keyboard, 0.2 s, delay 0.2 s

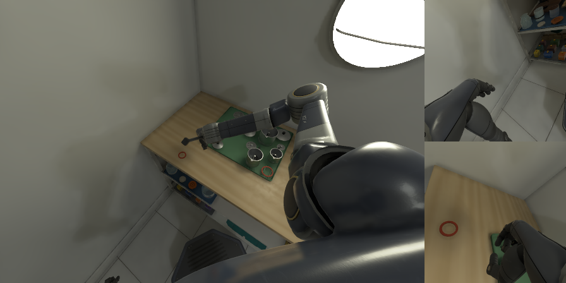R -49 629 457, 1 100 0, -34 0 94, 6, tips 17 32 107, 18 62 108, 6 43 75, -10 40 66, -21 39 59. L -375 860 -126, 0 100 0, 50 0 -87, 96, tips 15 12 123, 21 -106 124, 4 -106 125, -13 -107 122, -28 -104 102. Base. Camera 1493, 0 80 60, 100 0 0

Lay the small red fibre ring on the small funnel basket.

R> a29 f11 s15 q5
